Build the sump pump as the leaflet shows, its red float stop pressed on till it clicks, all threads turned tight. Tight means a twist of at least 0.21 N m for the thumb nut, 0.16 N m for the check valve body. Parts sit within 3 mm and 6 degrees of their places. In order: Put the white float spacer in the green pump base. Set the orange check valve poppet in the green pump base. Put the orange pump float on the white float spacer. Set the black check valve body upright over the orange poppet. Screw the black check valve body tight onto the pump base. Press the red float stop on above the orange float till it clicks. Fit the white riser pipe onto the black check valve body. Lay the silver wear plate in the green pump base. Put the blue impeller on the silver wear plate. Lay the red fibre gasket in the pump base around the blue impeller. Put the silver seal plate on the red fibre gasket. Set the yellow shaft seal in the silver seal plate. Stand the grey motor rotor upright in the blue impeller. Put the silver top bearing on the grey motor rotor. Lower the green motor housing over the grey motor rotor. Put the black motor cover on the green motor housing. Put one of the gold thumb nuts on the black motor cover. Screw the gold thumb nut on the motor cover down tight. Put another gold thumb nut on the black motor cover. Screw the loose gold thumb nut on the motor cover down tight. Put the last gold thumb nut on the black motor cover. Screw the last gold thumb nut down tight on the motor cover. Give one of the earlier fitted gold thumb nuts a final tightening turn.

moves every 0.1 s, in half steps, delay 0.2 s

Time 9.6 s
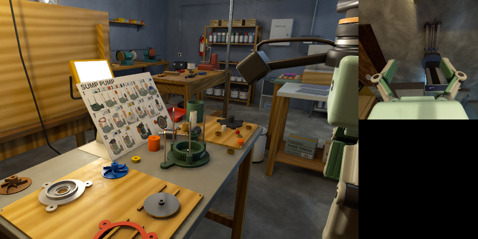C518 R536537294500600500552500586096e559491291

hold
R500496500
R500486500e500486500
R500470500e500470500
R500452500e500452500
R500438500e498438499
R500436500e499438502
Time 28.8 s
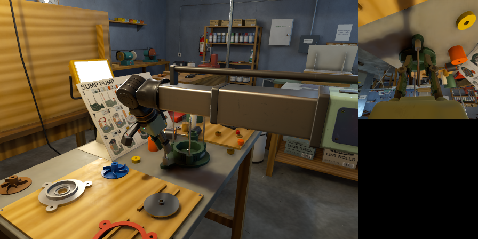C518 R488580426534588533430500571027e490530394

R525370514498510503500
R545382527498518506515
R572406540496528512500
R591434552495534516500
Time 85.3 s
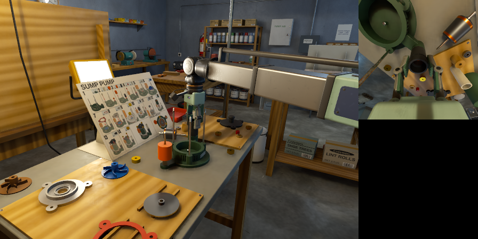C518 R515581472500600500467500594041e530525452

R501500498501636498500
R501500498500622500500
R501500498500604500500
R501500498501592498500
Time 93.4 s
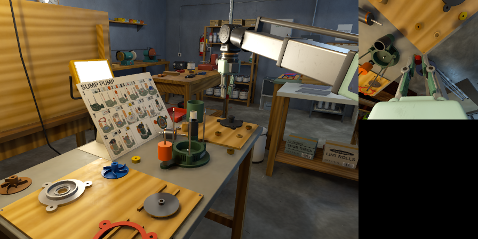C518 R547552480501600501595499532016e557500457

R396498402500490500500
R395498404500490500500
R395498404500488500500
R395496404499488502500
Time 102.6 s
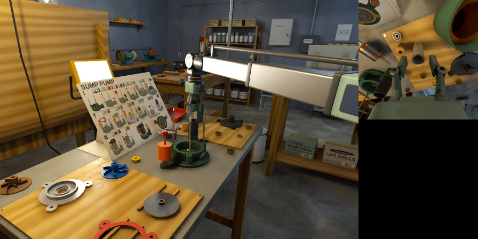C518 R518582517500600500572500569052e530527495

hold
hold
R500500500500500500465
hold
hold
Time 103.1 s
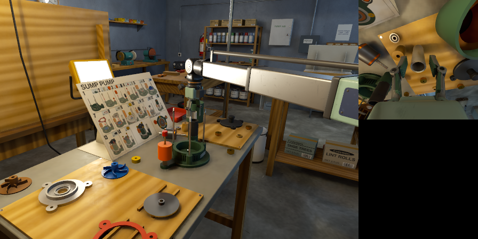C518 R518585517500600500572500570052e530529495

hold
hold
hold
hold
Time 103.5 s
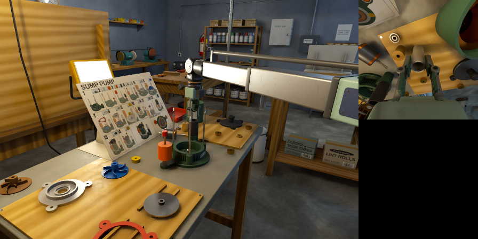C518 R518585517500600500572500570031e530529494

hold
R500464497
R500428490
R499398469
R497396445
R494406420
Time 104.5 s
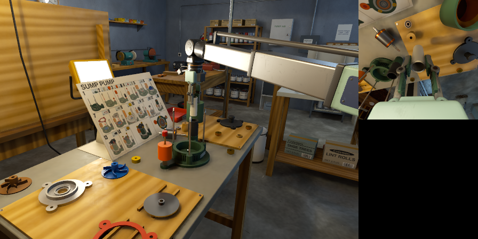C518 R517563502500600501572499570031e530508478

R493462378
R493478394
R495498415
R498506450
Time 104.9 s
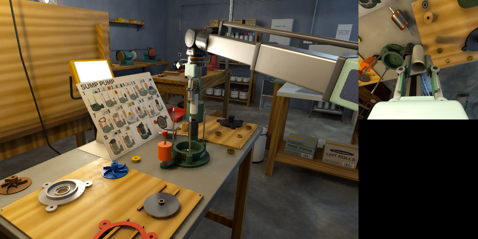C518 R516555481499600500571500570031e530502458

R498506476
R499502494
hold
hold
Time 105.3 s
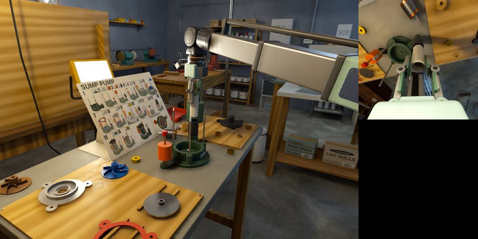C518 R516555472500600500571500570031e530503452

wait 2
R500504500
R500510500
R500514500
R500514500
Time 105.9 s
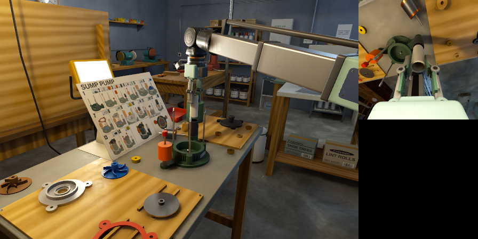C518 R515556472499600500571500570031e530503452

R500514500
R500514500
R500514500
R500514500
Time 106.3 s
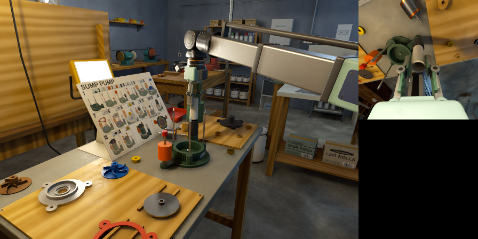C518 R515558472499600500571500570031e530505452

R500514500
R500514500
R500514500
R500514500
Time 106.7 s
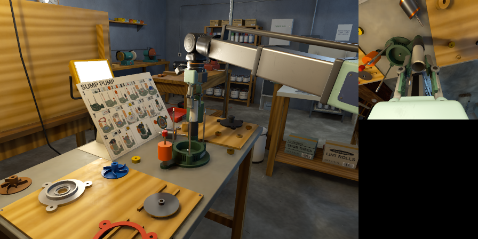C518 R515561472500600500571500570031e530508452

R500514500
R500514500
R500514500
hold
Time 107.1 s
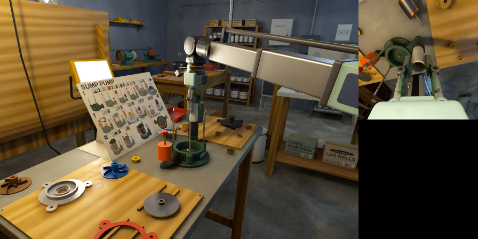C518 R515563472499600500571500570031e530509452

hold
R500500500
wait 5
R500500500500500500511
hold
hold
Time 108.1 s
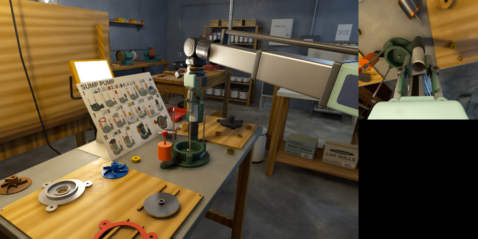C518 R515564472499600500571500570031e530511452

hold
hold
hold
R500464500
R499428494
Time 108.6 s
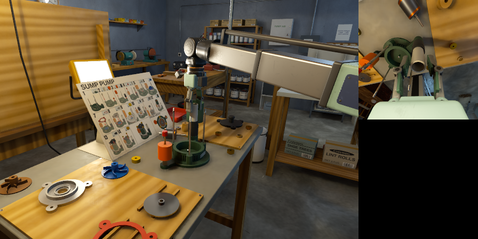C518 R515564472499600500571500570042e530511452

R494406475
R487410447500500500492
R479438416
R473468391
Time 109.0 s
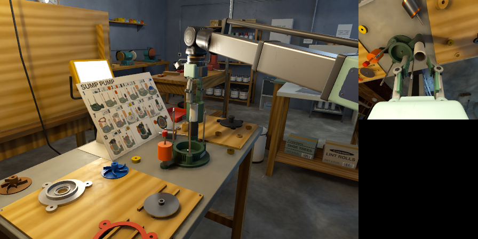C518 R515551469499600500571500570042e530499449

R468492377
R466506373
R467510372
R467512372
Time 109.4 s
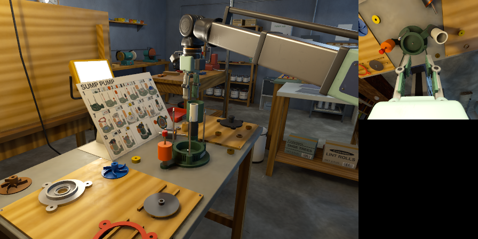C518 R510547452500600500571500570034e527496436

R467512372500502500500
R466512373
R466510373
R466510373
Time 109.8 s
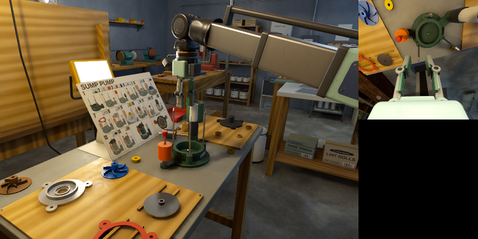C518 R504550428500600501572500570034e522498411

R467510372
R467512372
R466516373
R467524376
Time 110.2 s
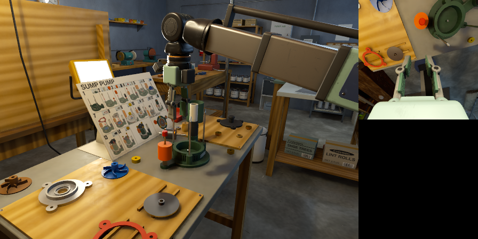C518 R499551408500600501572500570034e519500396

R469542383
R473560391
R477584409
R482600428
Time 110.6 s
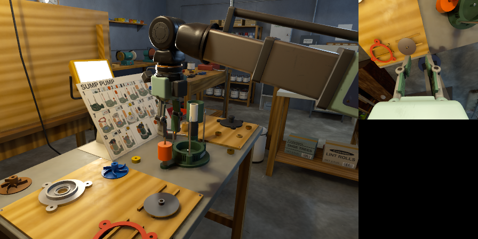C518 R493556387500600501572499570034e515503377

R488614450
R493616467
R495602481
R497580490
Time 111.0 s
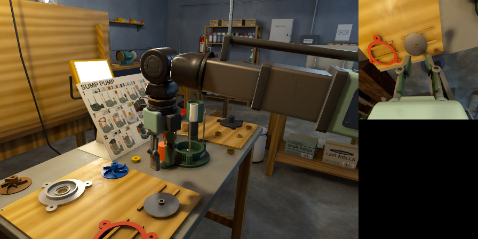C518 R490574376500600501572500570034e513517366

R500548497
hold
hold
hold
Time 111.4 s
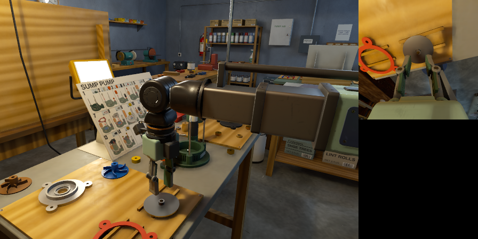C518 R490586374500600500572500570034e513530364

R500524500
R500544500498502499500
R500556500
R500552500
R500534500
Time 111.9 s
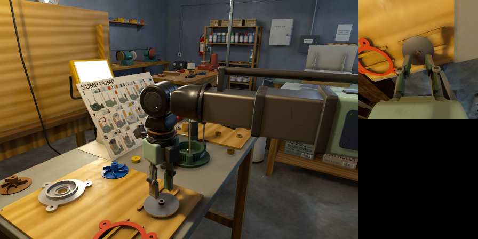C518 R490591374500600500572500569034e513535364

hold
hold
hold
R500500500500500500466
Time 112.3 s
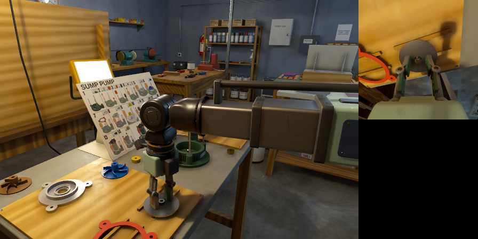C518 R490597374500600500572500569034e513539364

hold
hold
hold
hold
hold
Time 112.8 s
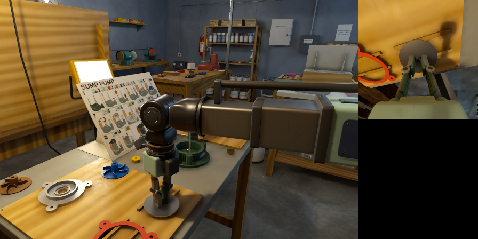C518 R490597374500600500572500569014e513539364

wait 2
R501462506
R503426515
R511396539
R520392563
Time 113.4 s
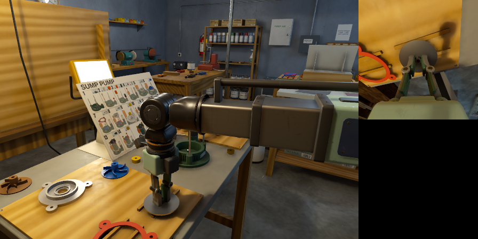C518 R490594374500600500572500569014e513538364

R525400585500498500500
R527408599
R530416606
R531418607
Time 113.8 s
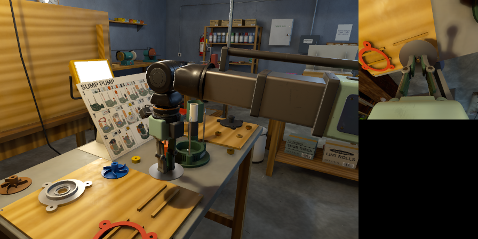C518 R493576385500600499572501569014e515523372

R531418607
R531418607
R530418609
R532418610
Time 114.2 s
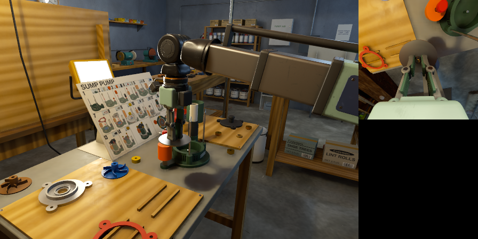C518 R498562404500600499572501570014e518511388

R532420610
R533428611501498498500
R532462613
R532502610
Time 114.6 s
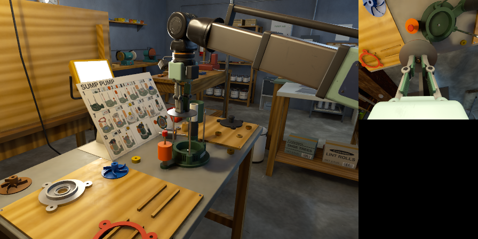C518 R503548422500600499572501570014e522498405

R525556592
R519596567
R513622543
R508632526
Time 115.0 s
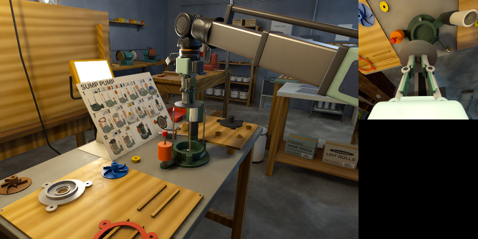C518 R509552441501600499571500570014e525501424

R505632516
R503626510
R502606504
R502580501
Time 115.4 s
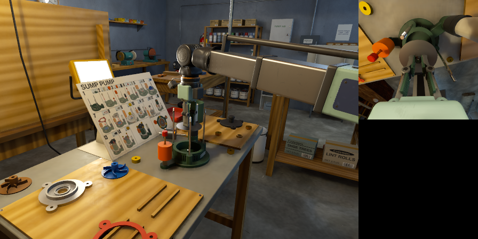C518 R510575445501600500571500570014e526520427

R500546500
R500520500
hold
hold
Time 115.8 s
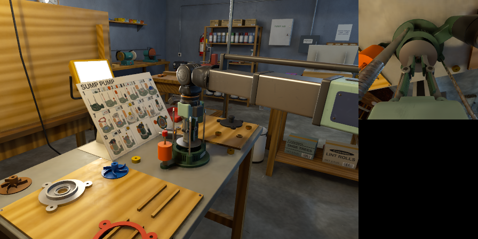C518 R510586445501600500571500570014e526529427

hold
R500500500
R500506500
R500510500
R500512500
R500512500
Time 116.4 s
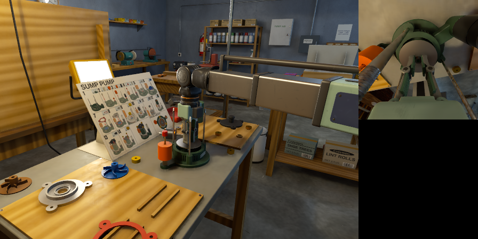C518 R510587445501600500571500570014e526530427

R500514500
R500514500
R500514500
R501514498
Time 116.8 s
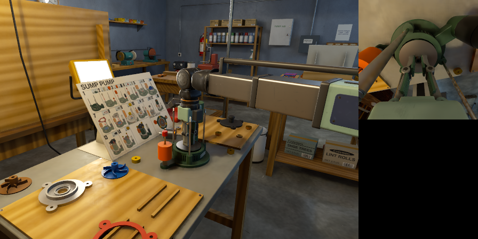C518 R510589445501600500571500570014e526532427

R501514498
R500514500
R500512500
R500512500
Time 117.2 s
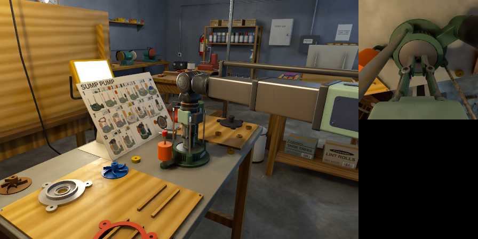C518 R510592445501600500571500570014e527535427

R500512500
R500514500
R500514500
R500514500
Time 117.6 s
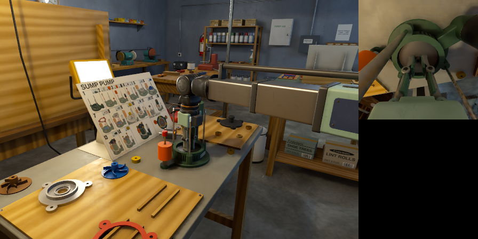C518 R510594445501600500571500570014e527536427

R500514500
R500514500
R500512500
R500508500
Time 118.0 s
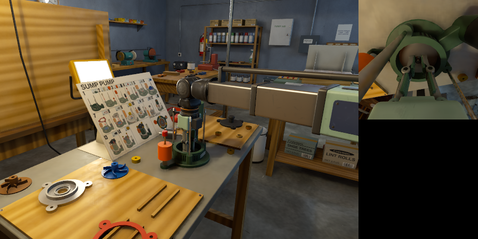C518 R510596445501600500571500570014e526538427

hold
hold
R500502500500500500510
hold
hold
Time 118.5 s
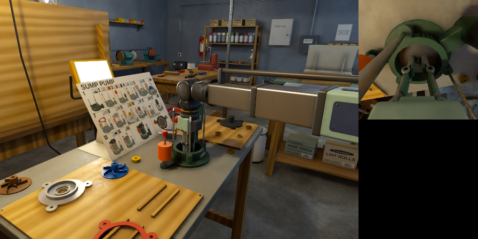C518 R510598445500600500571500570014e527540427

hold
hold
hold
hold
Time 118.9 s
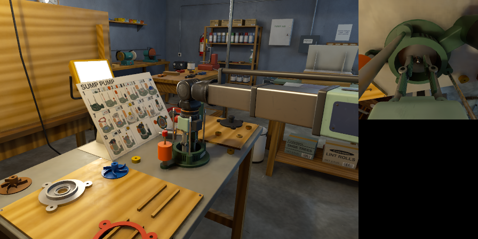C518 R510598445500600500571500570024e527540427

hold
R498468499
R498432499
R495396496
R489382494
R474378488
R459384481500500500515
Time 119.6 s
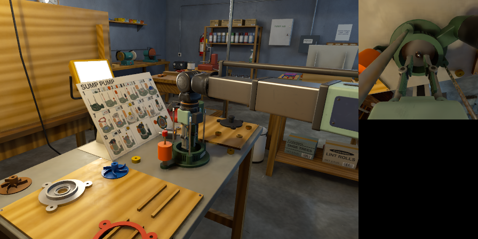C518 R509586445500600500571500570025e526527426

R436402468
R416426458
R398458449
R389486445
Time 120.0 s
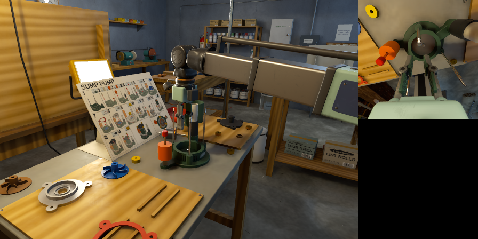C518 R502567441500600500571500570036e517512423

R385506442
R385516442499502502500
R385520442
R384524444
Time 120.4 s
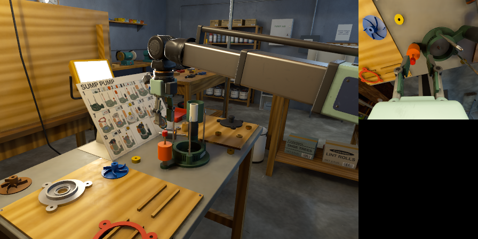C518 R483564432501600500571499570040e500511415

R387532444
R390542446
R404560451
R418576459
